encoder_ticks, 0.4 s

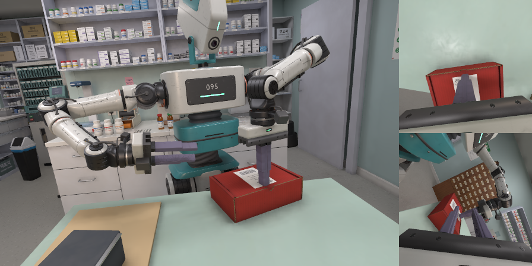R joints 15 88 -40 120 -6 50 -169, 344 -157 1031, 11 99 -11, 53 4 84, 40. L joints 111 11 -114 90 -69 72 75, 451 17 945, 0 0 -100, 6 -100 0, 0. Torso joints 365. Base. Camera 938 -318 1242, -92 29 -24, 32 94 -9
2221,3045,1592,3411,1975,2619,124,40,3308,2171,755,3071,1267,2866,2897,0,365,0,0,2048

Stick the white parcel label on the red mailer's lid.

2221,3045,1592,3410,1975,2619,125,40,3332,2184,762,3141,1266,2857,2949,2,365,0,0,2048
